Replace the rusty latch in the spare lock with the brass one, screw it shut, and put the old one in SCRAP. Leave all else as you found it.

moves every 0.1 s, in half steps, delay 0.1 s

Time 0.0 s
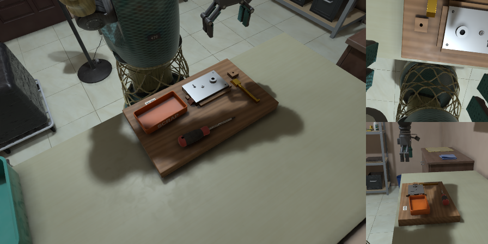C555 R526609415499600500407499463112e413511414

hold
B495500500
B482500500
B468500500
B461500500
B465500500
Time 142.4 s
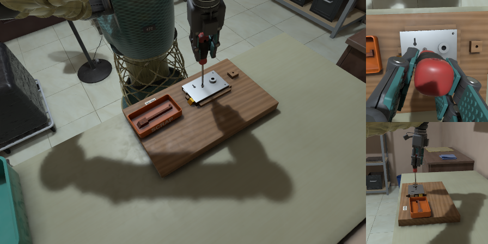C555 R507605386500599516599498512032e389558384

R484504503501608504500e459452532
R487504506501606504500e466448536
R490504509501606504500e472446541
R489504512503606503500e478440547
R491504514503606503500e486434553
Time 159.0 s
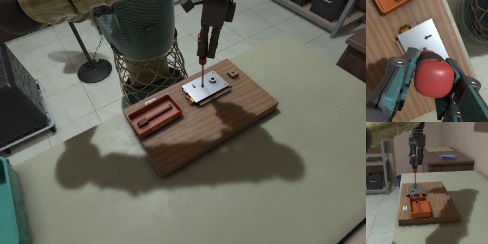C555 R510606389487599503521500598032e399565380

R496506490501576501500
R494506487501600501500e477480510
R491506490499608501500e468476513
R488506492499610501500e462470515
R486506494500610503500e459464518
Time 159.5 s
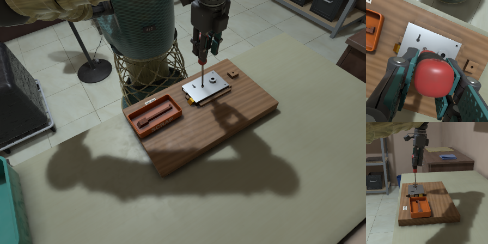C555 R508606387494599513586498551032e393561382

R486504496501612504500e459460523
R484504501500610506500e460456528
R486504505500606506500e464452532
R487504506501604504500e468448537
R488504508503606503500e474444543
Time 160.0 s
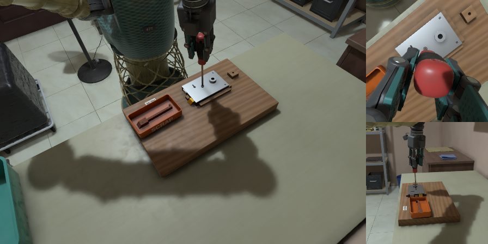C555 R505606387509599512588498452032e381550389

R491504511503606503500e481440547
R492504512503604503500e490436552
R496504514503604503500e501430561
R499504514503606503500e512428567
R501504516503606503500e525426575
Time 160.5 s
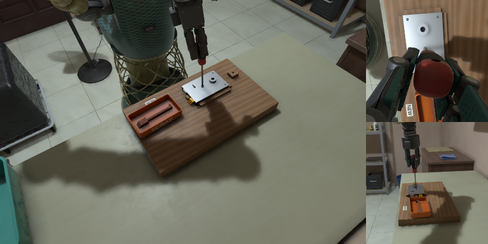C555 R502606390515599500507499400032e376534402

R503504516501606501500e537424583
R508504515501606501500e551426589
R511504512501608501500e566428594
R512504511501608501500e577434597
R514506509501610501500e587444599
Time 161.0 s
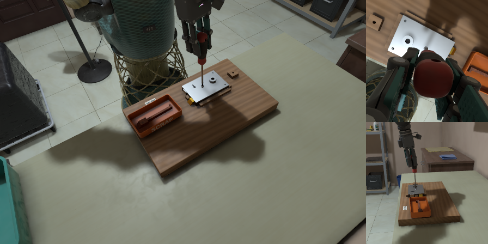C555 R504606393509599489419500442032e386514425

R515506505501610501500e594456598
R514506501501610501500e600468593
R514506498501610501500e599480586
R512506495500610503500e599490577
R512508492500610503500e598498570
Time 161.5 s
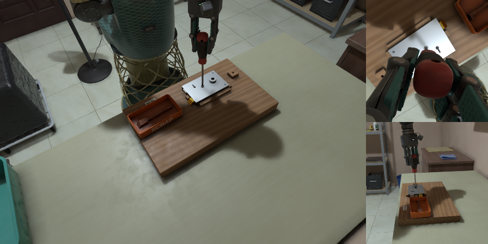C555 R508606393495599488409501542032e410503450

R510508491501610501500e596506561
R506508489501612501500e591512556
R505508488499610501500e583516547
R503508489499598501500e554514521
R500508492499580501500e513510485
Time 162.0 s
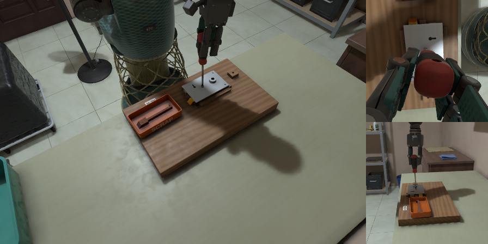C555 R510606390487599500490499600031e434504465

R499508493499552501500e490504471
R499508496499522501500e491502481
Re499500496
hold
hold
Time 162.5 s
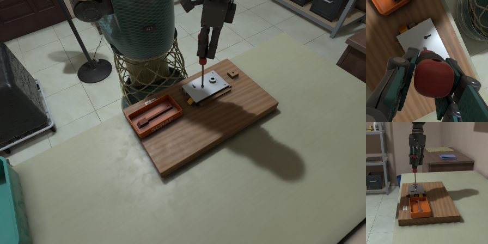C555 R510606389486599504523499597031e434505461

R500498500500494500500
R503486503499486499500
R503476506497474500500
R500474508499460501500
R498478510500432500500e456492478
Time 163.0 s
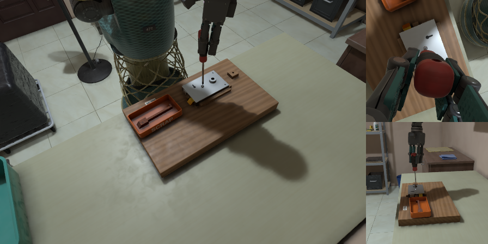C555 R510603390486599501508500600031e432505462

R497482511500406500500e434492463
R494488514500394500500e426494454
R492496512500392500500e422498446
R490500509500392500500e420506438
R487498506501392501500e416514431
